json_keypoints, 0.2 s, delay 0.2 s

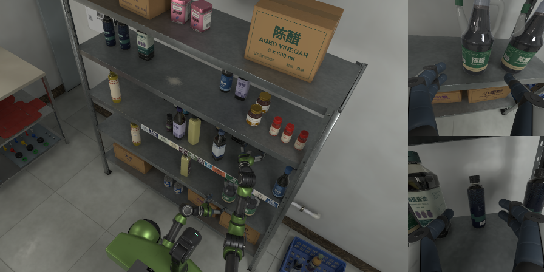R 842 59 1093, 100 -4 0, -4 -100 0, 82, tips 0 -50 146, 12 49 147, -12 49 146. L 643 137 688, 92 -18 -35, -19 -98 1, 105, tips 0 61 146, 12 -61 147, -12 -61 147. Base. Camera -338 -241 2442, 59 32 -74, 55 -83 8
{"right": {"points": [722.4, 63.9, 1092.8, 844.4, 109.8, 1092.8, 840.1, 7.9, 1092.7], "thumb": [0.0, -50.3, 145.9], "index": [11.5, 48.9, 146.8], "middle": [-11.5, 48.7, 146.4]}, "left": {"points": [532.2, 158.4, 729.5, 631.2, 75.8, 688.5, 654.4, 198.6, 687.6], "thumb": [0.0, 61.2, 145.9], "index": [11.5, -60.8, 146.7], "middle": [-11.5, -61.0, 146.5]}, "base": [0.0, 0.0, 0.000]}

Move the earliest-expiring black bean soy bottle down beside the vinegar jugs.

{"right": {"points": [743.6, 60.3, 1091.5, 865.5, 106.7, 1091.5, 861.5, 4.5, 1091.5], "index": [11.5, 49.2, 146.8], "middle": [-11.5, 48.2, 146.4]}, "left": {"points": [532.0, 157.9, 729.6, 631.0, 75.5, 688.5, 654.2, 198.0, 687.7], "thumb": [0.0, 61.2, 146.0], "index": [11.5, -60.9, 146.8], "middle": [-11.5, -60.6, 146.5]}, "base": [0.1, -0.2, 0.000]}
